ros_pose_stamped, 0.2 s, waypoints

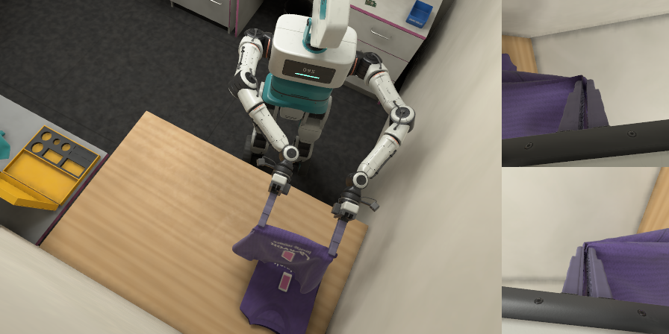R 795 -70 1204, 96 -18 -22, -22 4 -98, 6. L 841 176 1204, 96 -18 -22, 22 -4 98, 6. Base. Camera 1169 -137 2456, -41 -1 -91, -19 98 8
right_pose: {position: {x: 0.7950, y: -0.0696, z: 1.2039}, orientation: {x: -0.499, y: 0.601, z: -0.481, w: 0.399}}
right_gripper: {position: 0.0063}
left_pose: {position: {x: 0.8413, y: 0.1760, z: 1.2042}, orientation: {x: 0.602, y: 0.499, z: 0.397, w: 0.481}}
left_gripper: {position: 0.0064}
base: {forward: 0.0000, left: 0.0000, turn_left: 0.000}

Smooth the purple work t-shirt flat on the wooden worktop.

right_pose: {position: {x: 0.8038, y: -0.0674, z: 1.2048}, orientation: {x: -0.495, y: 0.599, z: -0.487, w: 0.398}}
right_gripper: {position: 0.0070}
left_pose: {position: {x: 0.8512, y: 0.1775, z: 1.2051}, orientation: {x: 0.600, y: 0.496, z: 0.396, w: 0.486}}
